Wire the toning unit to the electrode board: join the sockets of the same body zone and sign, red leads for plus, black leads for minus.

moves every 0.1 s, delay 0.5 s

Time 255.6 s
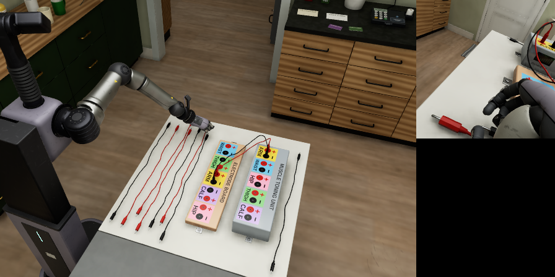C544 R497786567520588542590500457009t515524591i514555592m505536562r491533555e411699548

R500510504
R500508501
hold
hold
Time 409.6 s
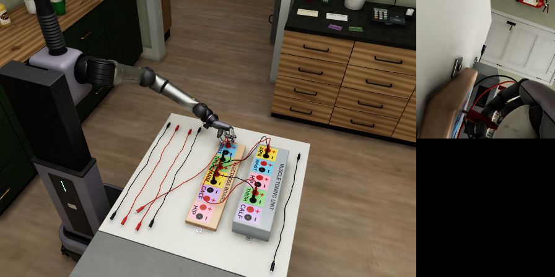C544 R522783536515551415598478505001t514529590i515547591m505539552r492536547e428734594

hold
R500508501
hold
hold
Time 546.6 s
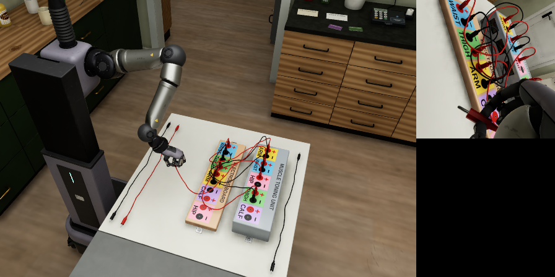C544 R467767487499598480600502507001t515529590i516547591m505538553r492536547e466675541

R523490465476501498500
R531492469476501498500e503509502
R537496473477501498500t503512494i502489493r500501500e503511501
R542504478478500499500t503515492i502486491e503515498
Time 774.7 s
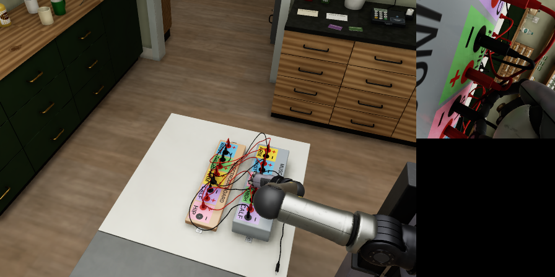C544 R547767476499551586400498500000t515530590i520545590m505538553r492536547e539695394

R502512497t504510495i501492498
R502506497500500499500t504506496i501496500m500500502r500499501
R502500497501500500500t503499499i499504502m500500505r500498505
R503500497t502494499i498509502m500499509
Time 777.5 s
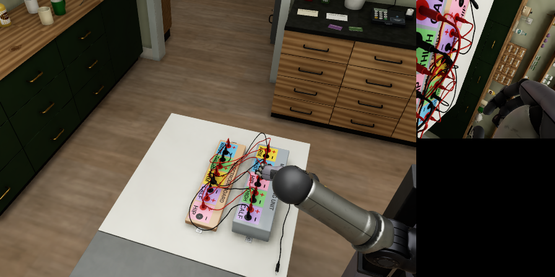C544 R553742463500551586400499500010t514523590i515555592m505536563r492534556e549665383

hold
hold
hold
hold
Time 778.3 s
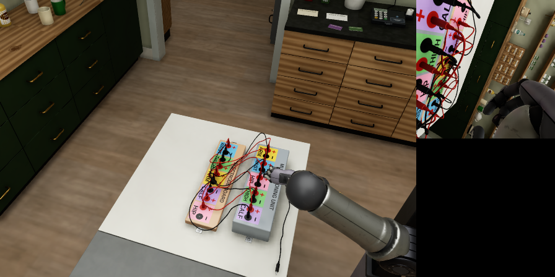C544 R558741460499551586400498500010t514523590i515555592m505536563r492534556e555665379

R504513468486502502500
R504515463481503503500
R505515462478504504500
R505515463476504504500
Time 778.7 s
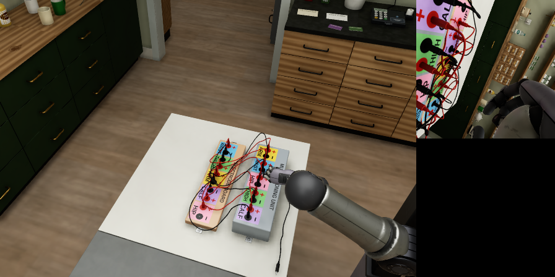C544 R558742460500551586400499500010t514523590i515555592m505536563r492534556e555665379

R505514465476504504500
R504514467475504504500
R504513468476504504500
R504513470476504504500e511491509
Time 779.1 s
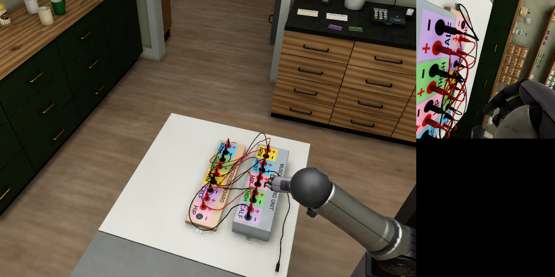C544 R559746450500564577400496503010t514523590i515555592m505536563r492534556e557661379

R504512470476504504500e510493510
R504512471475504504500
R504512471475504504500
R504513471476504504500
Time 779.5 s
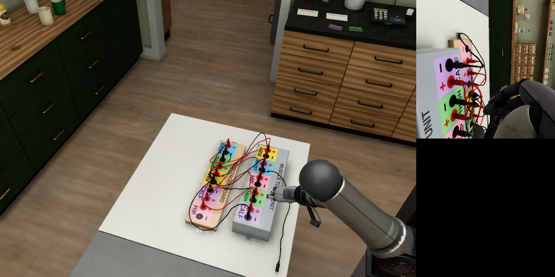C544 R560752438500582557401493509010t514523590i515555592m505536563r492534556e561655380

R504513471476504504500
R504513471476504504500
R504514471476504504500
R504516471476504504500
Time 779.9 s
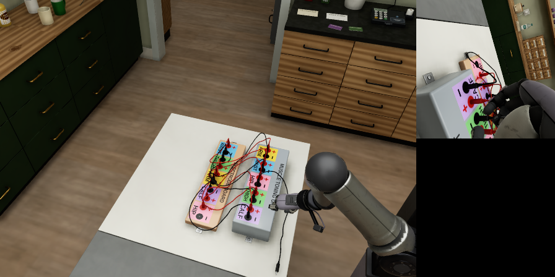C544 R561757428498595532402492516010t514523590i515555592m505536563r492534556e565652383

R504520472476504504500
R503524473476504504500
R503530476476504503500
R503534480477503503500
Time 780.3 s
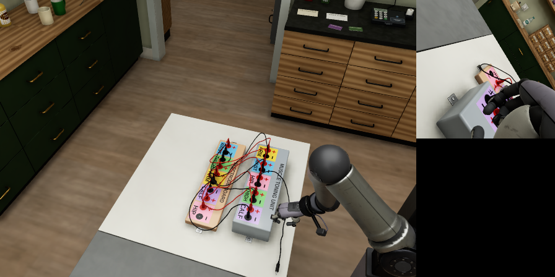C544 R562761418494600506403493523010t514523590i515555592m505536563r492534556e568652389

R503536486480503503500
R502536490484502503500
R501533494489502502500
R500528496494501501500
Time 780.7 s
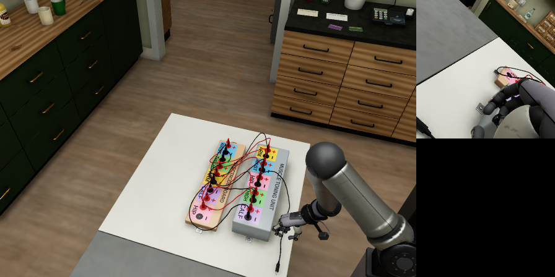C544 R563768409489597479404496529010t514523590i515555592m505536563r492534556e569658397

R500518498
hold
hold
hold
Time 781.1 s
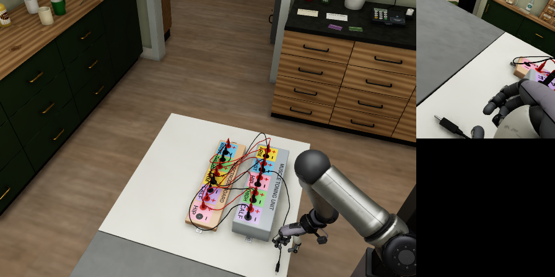C544 R563780404485590459405499532010t514523590i515555592m505536563r492534556e566673405

hold
hold
hold
R496505492
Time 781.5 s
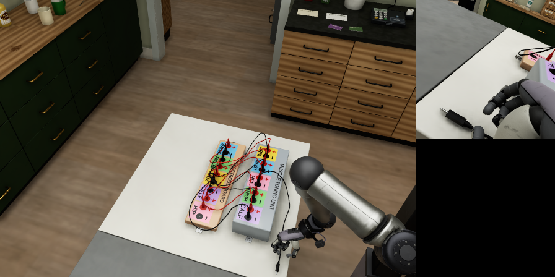C544 R563786403484588455406500533010t514523590i515555592m505536563r492534556e565682407

R492511486
R490516483
R490517484
R493516488
R496514492
R498511495
R499508497
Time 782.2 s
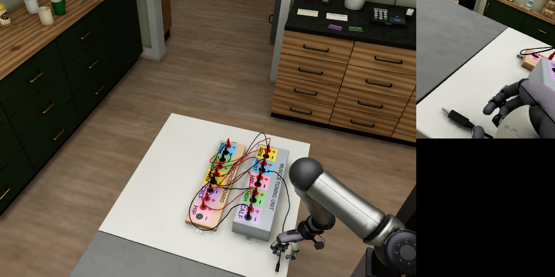C544 R562787402484588456406500533010t514523590i515555592m505536563r492534556e564683407

R500505499500501500500
R501502499
hold
hold
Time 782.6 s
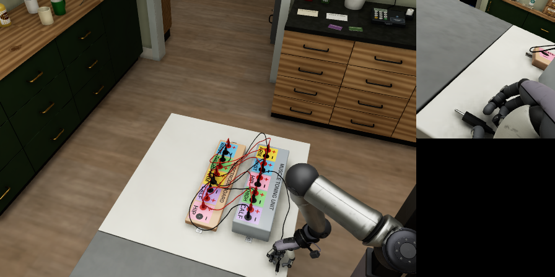C544 R560793398485588456406500533010t514523590i515555592m505536563r492534556e562688406

hold
Rt500505500i500495500
hold
Ri501495500
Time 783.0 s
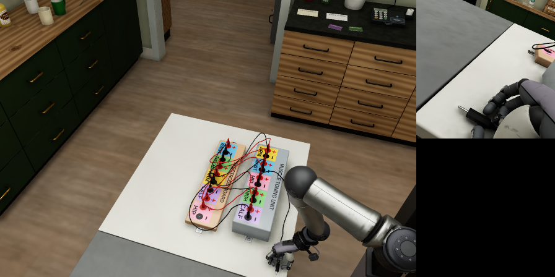C544 R559795397484588456406500534010t514523590i515555592m505536563r492534556e562690406

Ri501495500
Ri501495500
Rt500501498i500496497
Rt501511493i502488491m500500498r500500498
Rt503520487i504481485m500500497
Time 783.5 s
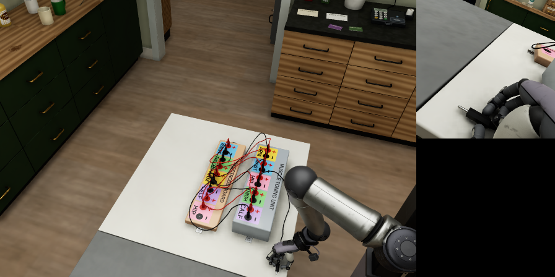C544 R559795397484588456406500534005t514526590i515552592m505536563r492534556e562690406

Rt504524484i505478483r500500497
Rm500500497
Rm500500497r500500498
Rr500500498
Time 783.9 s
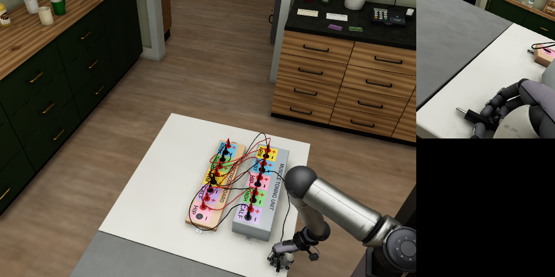C544 R559795397484588456406500534002t514527590i515548592m505536563r492534556e562690406

Rm500500497r500500498
hold
Rm500500497r500500498
hold
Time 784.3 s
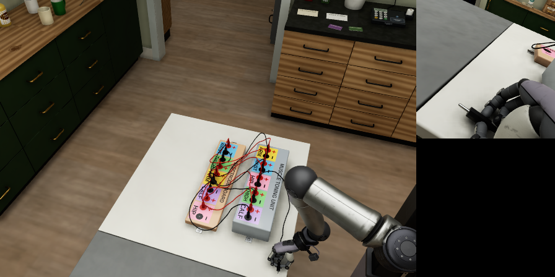C544 R559795397484588456406500534000t514529589i516546591m505536559r492534553e562690406

R500498499
R500492499m500501499r500501498
R501484499
R501471499
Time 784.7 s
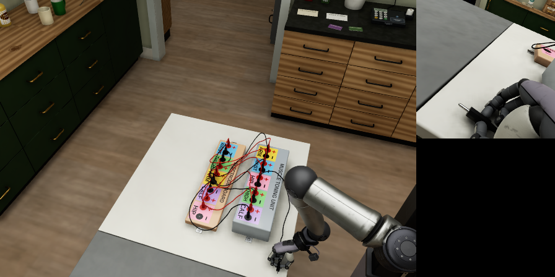C544 R559795397484588456406500534000t514529590i516547591m506536555r492534550e562690406

R502458500
R503447504r500501499
R504441510
R507441520
R510444529
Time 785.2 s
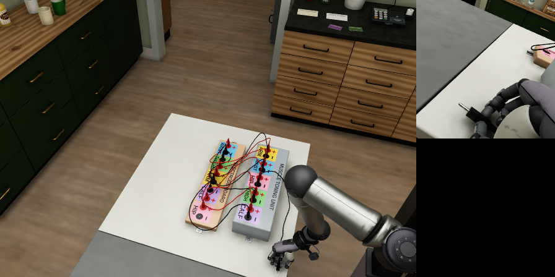C544 R559793397484588456406500534000t514529590i516547591m506537553r492534548e562688406

R514451537
R515459542e505481489
R515467540e499492492
R512474533
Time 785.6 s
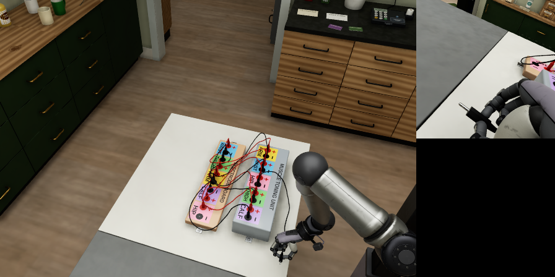C544 R560778399484588456406500534000t515529590i516547591m506537553r492535547e566672404

R508483521
hold
hold
hold
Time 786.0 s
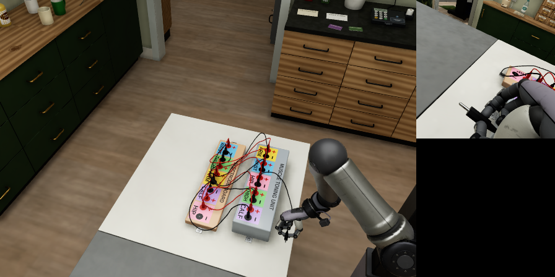C544 R564762410484588456406500534000t515529590i516547591m506537553r492536547e571658401

hold
hold
hold
hold
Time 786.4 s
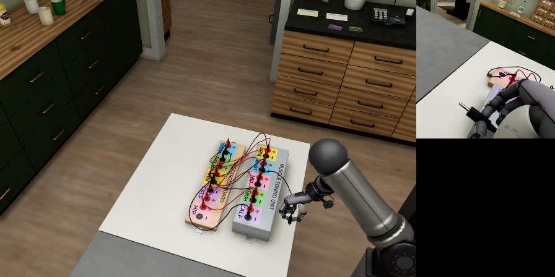C544 R566755419484588456406500534000t515529590i516547591m506537553r492536547e571658399

B500495500
B501483500
B501467499
B502457499
B502456499
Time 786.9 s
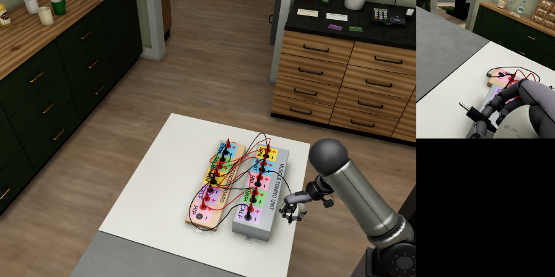C544 R567755419484588456406500534000t515529590i516547591m506537553r492536547e571658400

B501465500
B500481500
hold
hold
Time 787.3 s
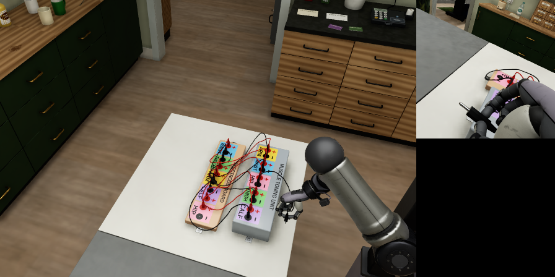C544 R561754421483588456406499534000t515529590i516547591m506537553r492536547e565658402

hold
hold
Rt503522485i506478481r500501500
hold
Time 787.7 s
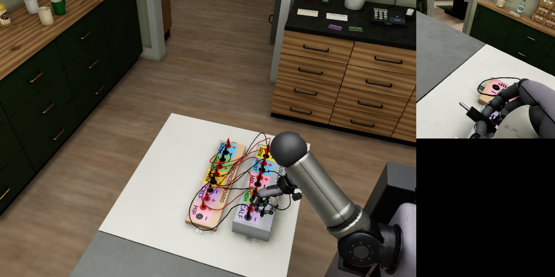C544 R544756426485588456406501534000t515529590i516547591m506537553r492536547e550658406

hold
hold
hold
hold
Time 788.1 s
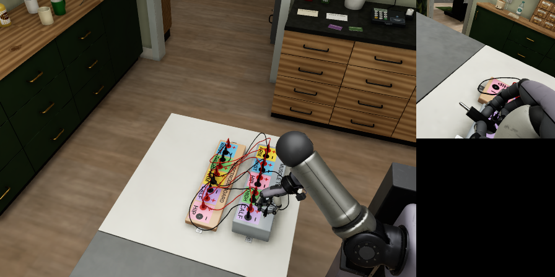C544 R547755425484588456406500534000t515529590i516547591m506537553r492536547e551658406

hold
hold
hold
hold
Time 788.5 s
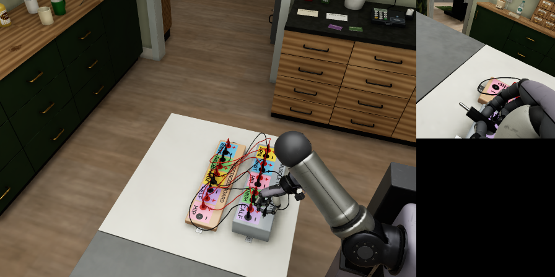C544 R546755426484588456406500534000t515529590i516547591m506537553r492536547e551658406

hold
R491499502504499499500
R480498505509498499500
R470497508515497498500
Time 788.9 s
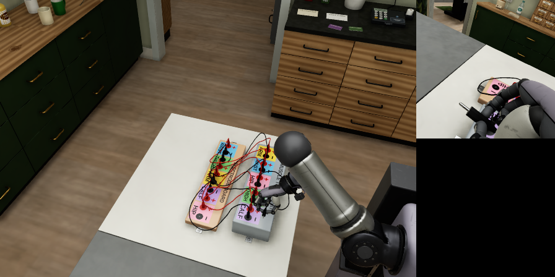C544 R546755426484588456406500534000t515529590i516547591m506537553r492536547e551658406

R466497510520496497500
R465497510522496496500
R466497510524495496500
R468497509524495497500
R470498508524495497500
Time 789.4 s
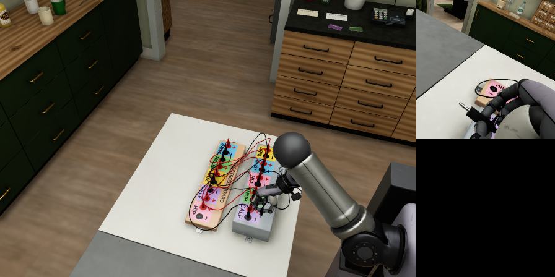C544 R542755427485591460406499533000t515529590i516547591m506537553r492536547e550657404

R471499508524496497500
R472499507524496496500
R473500507524495496500
R474500507524495496500
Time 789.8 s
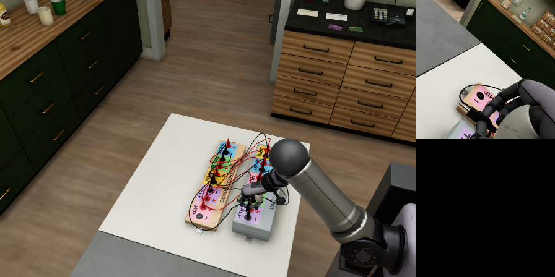C544 R531755432491598483404496527000t515529590i516547591m506537553r492536547e546654395

R474502507524495496500
R474503507524495497500
R474503507524495497500
R474504507524495497500
